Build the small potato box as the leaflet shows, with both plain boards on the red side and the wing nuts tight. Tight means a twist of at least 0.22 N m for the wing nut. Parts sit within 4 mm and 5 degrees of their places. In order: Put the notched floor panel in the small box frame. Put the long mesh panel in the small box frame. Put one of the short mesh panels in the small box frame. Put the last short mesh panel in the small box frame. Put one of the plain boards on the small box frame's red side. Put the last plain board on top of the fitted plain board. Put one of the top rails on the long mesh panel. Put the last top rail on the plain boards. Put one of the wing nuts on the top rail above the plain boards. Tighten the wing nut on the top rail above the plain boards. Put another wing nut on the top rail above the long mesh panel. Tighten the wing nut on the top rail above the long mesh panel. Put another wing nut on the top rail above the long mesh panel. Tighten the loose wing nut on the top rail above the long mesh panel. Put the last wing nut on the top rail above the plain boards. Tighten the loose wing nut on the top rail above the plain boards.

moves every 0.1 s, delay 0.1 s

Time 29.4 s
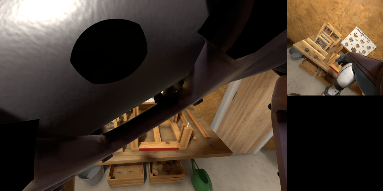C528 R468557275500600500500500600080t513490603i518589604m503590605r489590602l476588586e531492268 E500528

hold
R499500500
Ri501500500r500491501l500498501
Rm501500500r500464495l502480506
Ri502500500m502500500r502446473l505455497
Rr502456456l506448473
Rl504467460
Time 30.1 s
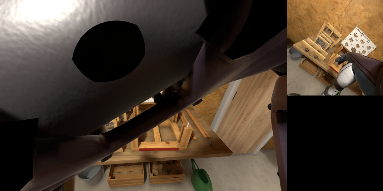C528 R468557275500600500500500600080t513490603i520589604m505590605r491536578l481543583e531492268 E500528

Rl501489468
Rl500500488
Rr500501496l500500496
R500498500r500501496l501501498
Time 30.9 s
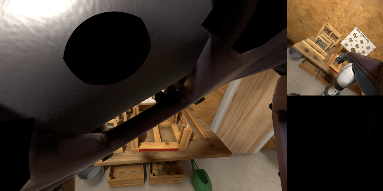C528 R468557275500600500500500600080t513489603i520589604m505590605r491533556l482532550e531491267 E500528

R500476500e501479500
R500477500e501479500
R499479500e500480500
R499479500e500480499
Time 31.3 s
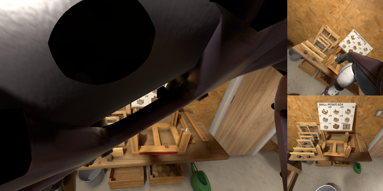C528 R468555276500600500500500600080t513489603i520589604m505590605r491534556l482532550e532492267 E500528

R499481499e500480500
R499481500e500480500
R500481500e500480500
R500480500e500479500
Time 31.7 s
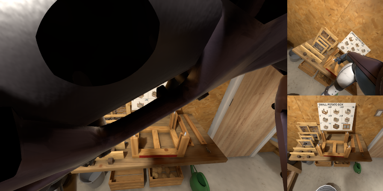C528 R468555275500600500500500600080t513489603i520589604m505590605r491534556l482532550e532491267 E500528

R499480500e499479500
R499479500e500479500
R499480500e500480500
R499480500e500480500
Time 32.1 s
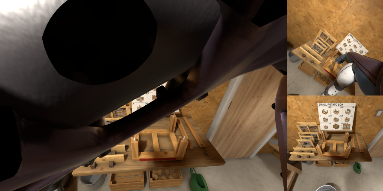C528 R468555275500600500500500600080t513489603i520589604m505590605r491534556l482532550e532490267 E500528

R500480500e500480500
R500482500e499480500
R499486500e498480501
R499493500e498488501
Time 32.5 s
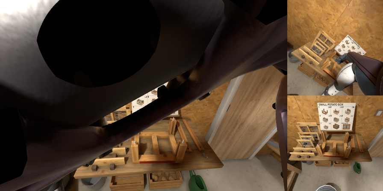C528 R468557275500600500500500600080t513489603i520589604m505590605r491534556l482532550e531492267 E500528

hold
hold
hold
hold
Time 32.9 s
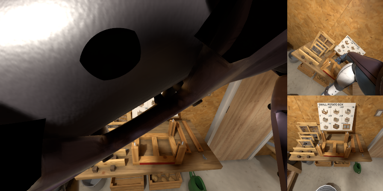C528 R468557275500600500500500600080t513489603i520589604m505590605r491534556l482532550e531492268 E500528

hold
R498500499499500501500
R496502498495501503500
R493504497489503507500
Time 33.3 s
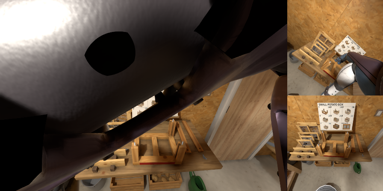C528 R468558275498600497500503600080t513489603i520589604m505590605r491534556l482532550e532492269 E500528

R489504497483504512500
R486504496478506516500e513514525
R483503496472509519500e515519529
R479499497467511522500e518525534
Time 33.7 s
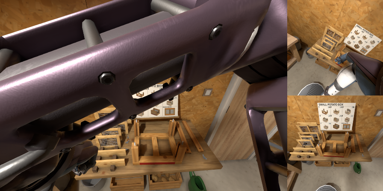C528 R460559272469587462506542591080t513489603i520589604m505590605r491534556l482532550e536499279 E500528

R476493500462515525500e520533538
R475487507458519526500e523540539
R476482518454522527500e525548538
R479480532450526528500e527555535
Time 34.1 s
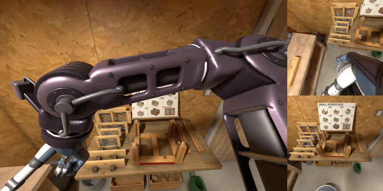C528 R448551276428530437499590544080t513489603i520589604m505590605r491534556l482532550e545515295 E500528

R484481547448530527500e528559530
R492488562447532525500e528563524
R501499576447534523500
R511515586448536520500
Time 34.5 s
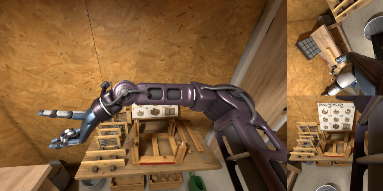C528 R445545301408469475473595482080t513489603i520589604m505590605r491534556l482532550e557542306 E500528

R522533591448537518500
R532551588450537515500
R540566579453536512500
R546576566457534510500
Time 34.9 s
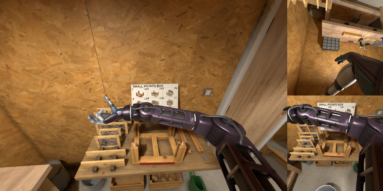C528 R459565343426460554434554449080t513489603i520589604m505590605r491534556l482532550e567570304 E500528

R548580551462532507500
R548581537467529505500
R544573524472525503500
R539564514476521501500
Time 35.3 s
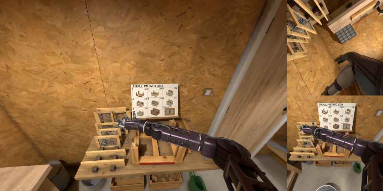C528 R483604363464497593409522465080t513489603i520589604m505590605r491534556l482532550e575587297 E500528

R530550507483516500500
R520534502489511500500
R510517500494506500500
hold
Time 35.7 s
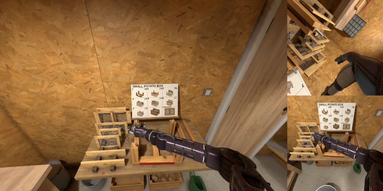C528 R491617364477511597405517475080t513489603i520589604m505590605r491534556l482532550e577592293 E500528

hold
hold
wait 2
R497498498
hold
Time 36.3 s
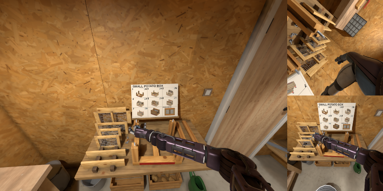C528 R491617364477511597405517476080t513489603i520589604m505590605r491534556l482532550e577591293 E500528

R498499498
hold
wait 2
E495512
E483538
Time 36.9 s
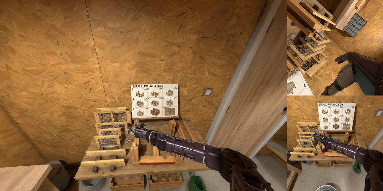C529 R490617364477511597405517475080t513489603i520589604m505590605r491534556l482532550e577591293 E500528

E470569
E462589
E462589
E472566
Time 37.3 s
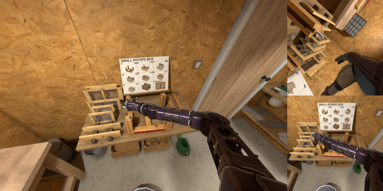C550 R469609364462511592410517460080t513489603i520589604m505590605r491534556l482532550e566583308 E491550

hold
hold
hold
hold
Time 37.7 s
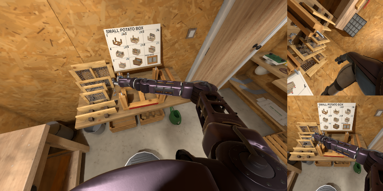C555 R464607364459511590411517457080t513489603i520589604m505590605r491534556l482532550e563582311 E489554

hold
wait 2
B503500503
B512502511
B525504522
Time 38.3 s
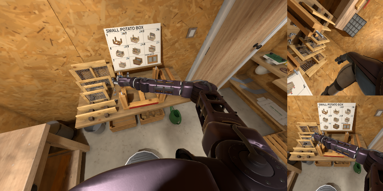C554 R464607365459511590411517457080t513489603i520589604m505590605r491534556l482532550e563582312 E489554

B536505532
B545506541
B551508546
B555509550
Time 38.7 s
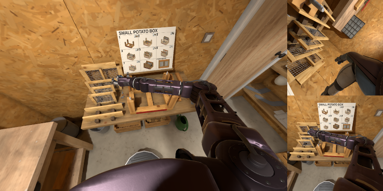C555 R464607364459511590411517457080t513489603i520589604m505590605r491534556l482532550e565582307 E489554

B555509549
B553509548
B548508543
B540506536
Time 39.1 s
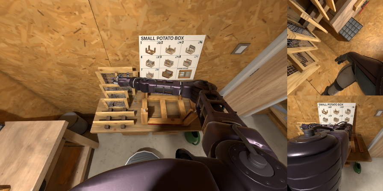C555 R464607364459511590411517457080t513489603i520589604m505590605r491534556l482532550e563582310 E489554

B530504527
B517503516
hold
hold
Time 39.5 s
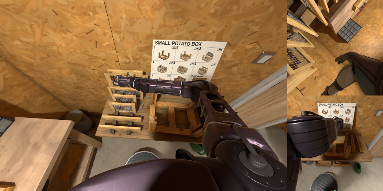C555 R465607363459511590411517457080t513489603i520589604m505590605r491534556l482532550e564582309 E489554

hold
hold
hold
hold
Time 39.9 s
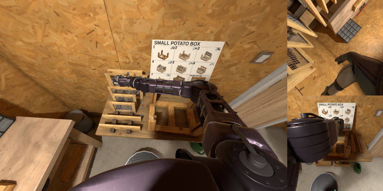C555 R464607364459511590411517457080t513489603i520589604m505590605r491534556l482532550e563582312 E489554

hold
hold
hold
hold
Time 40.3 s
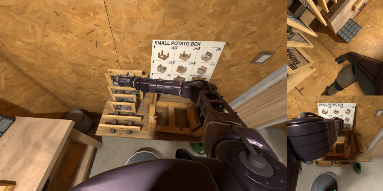C555 R464607364459511590411517457080t513489603i520589604m505590605r491534556l482532550e563582312 E489554

R498510505496505501500t500508501i500490501m500492500
R497520510492511502500t500512501i500485501m500488500
R497527514489516503500t500514501i500487501m500488500
R497529515487517503500t500512500i500489500m500488500
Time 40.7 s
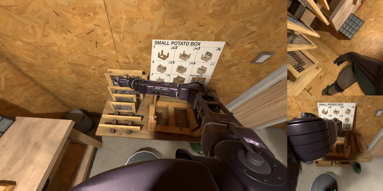C555 R464615369471520594406511469064t513501605i520575606m505579605r491534556l482532550e558587310 E489554

R497531516487518503500t500511500i500496500m500488500
R498531516487518503500t500506500i500497500m500495500
R498530515487517503500t500505500i500496500m500495500
R497527514488516502500t500508499i500495499m500497499r500500499
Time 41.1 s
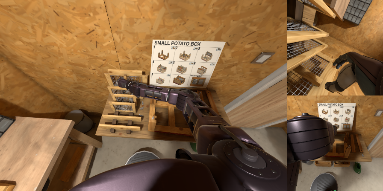C555 R464629376494538592400502493047t513510605i520570606m505569605r491534556l482532550e547595308 E489554

R498521511491513502500t500502500i500497500m500497500
R498515507494509501500t501512499i500495500m500493499l501500499
R499506503t500498500i500501500m500500501l501500500
Ri500501500m500501500
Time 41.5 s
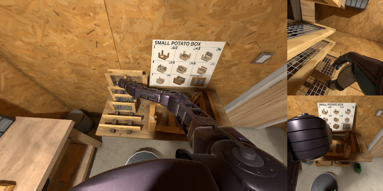C555 R464636380506547588400500507035t513517604i520565605m505564605r491534555l482532550e540597307 E489554

R500499499500500500500i500502500r500500501
hold
R499501500
R500505508
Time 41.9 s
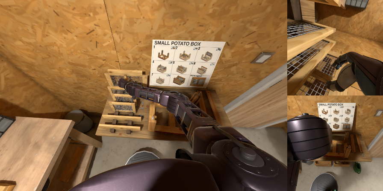C555 R464637381506547588400500507041t513513604i520567605m505566605r491534556l482532550e539597307 E489554

R500509517
R500510521
R500511521
R500510518
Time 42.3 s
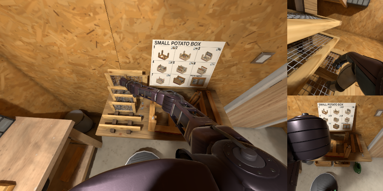C555 R465642390506547588400500507041t513513604i520567605m505566605r491534556l482532550e531595307 E489554

R500507514
R500504507
R500501501500501500500
hold
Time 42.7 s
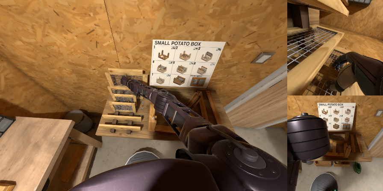C555 R465644394507547588400500507041t513513604i520567605m505566605r491534556l482532550e524595307 E489554

hold
hold
hold
Rt500505500i500495500m500495500
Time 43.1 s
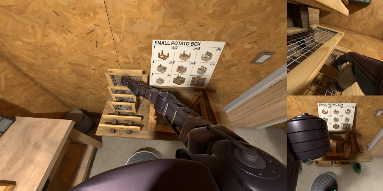C555 R465644393507547588400500508041t513513604i520567605m505566605r491534556l482532550e524595307 E489554

hold
Ri500495500m500495500
Rt500504500i500495500m500495500
Ri500495500m500495500
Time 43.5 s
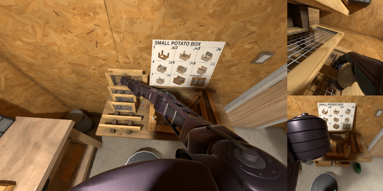C555 R465643393507547588400500507030t513518604i520561605m505560605r491534556l482532550e524595307 E489554

Rt500503500i500495500m500495500
Rt500503500i500495500m500495500
Rt500504500i500495500m500495500
Rt500504500i500499500m500501500
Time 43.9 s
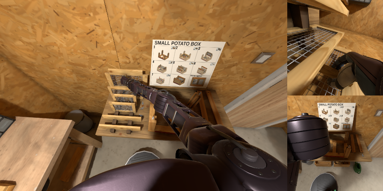C555 R465643393507547588400500507020t513522604i520555606m505555605r491534556l482532550e524595307 E489554

Rt500504500
Rt500504500m500502500
Rt500504500
Rt500504500
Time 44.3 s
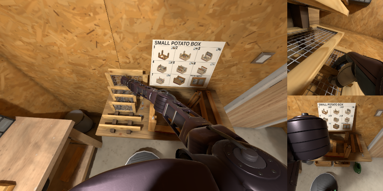C555 R465644393507547588400500508018t513526604i520556606m505557605r491534556l482532550e524595307 E489554

Rt500504500
Rt499500500i500498500m500499500
Rt501512496i499492498m500493498r500500498l500501499
Rt503523490i498486495m500488495l500500498
Rt504530485i498483493m499485493r500500497
R499496499i498484494m499487494l501500498
R499485499i498484494m499486494r500500498l501501498
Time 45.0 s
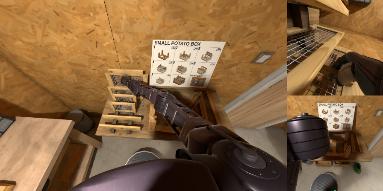C555 R465644393507547588400500508012t513529604i520554605m505554604r492533553l482533548e525594307 E489554

R498472499r500500498
R499461496501499500500r500500498l500500498
R499453493
R499447490r500500498l500500498e526468518
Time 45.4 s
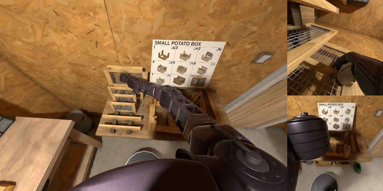C555 R465631393506547588400500507012t514529604i521554605m505554605r492533551l482533546e536587313 E489554

R499443488499500500500e523463517
R500440484496500501500r500500498l500501498e523460514
R501442477491500501500e520456512
R503449466482501502500e520454509
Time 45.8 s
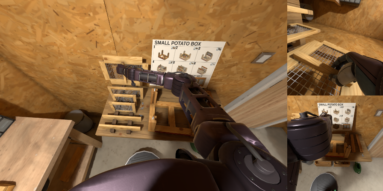C555 R465607387506551586400500507012t514529604i521554605m505554605r492533549l482534544e546569319 E489554

R506460455473501503500i497483494r500501499l500501499e518456506
R511470449466501503500
R518479448464501503500
R529487454466501503500
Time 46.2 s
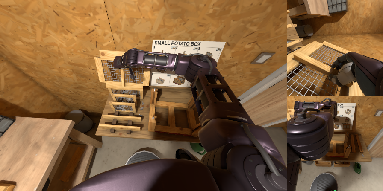C555 R470594366504582557400499509012t514529604i521554605m505554605r492534548l482535543e556554320 E489554

R540494462471501503500t502528485r500501499
R549500471477501503500
R554506478482501502500
R555508482486500501500
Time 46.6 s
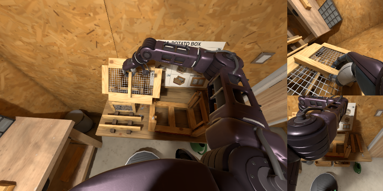C555 R491594349501598518401499510012t513529604i521554606m505554605r492535547l482535543e574555313 E489554

R555509483487500501500e543503473
R556510483487501501500
R556509484487501501500
R557509485487501501500
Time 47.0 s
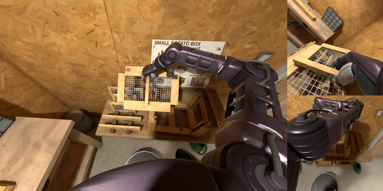C555 R513598342500600502401499511012t513529604i521554606m505554605r492535547l482535543e592556301 E489554

R557510486488501501500
R559510488491501501500
R557509491494500500500
R553507493496500500500
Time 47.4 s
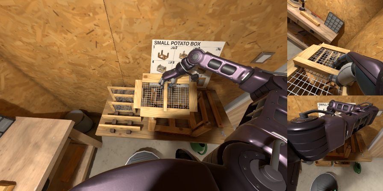C555 R541604336498599486401500511012t513529604i521553605m505554605r492535547l482535543e602557287 E489554

R545506495
R532504498
R521502499
R509500499
